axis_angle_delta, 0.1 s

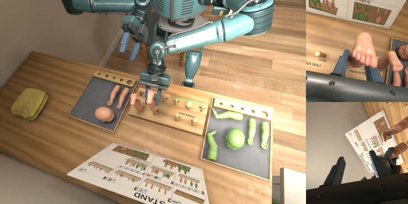R 471 -84 309, 95 -1 -31, -30 29 -91, 53. L 574 35 172, 58 0 -81, 0 -100 0, 33. Base. Camera 832 176 755, -39 -21 -90, -32 95 -8

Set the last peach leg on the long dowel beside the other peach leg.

right position: 0.0 0.0 0.0
left position: -0.1 0.0 -0.6; rotation: -0.54 0.41 0.73 0.1; gripper: 0.0
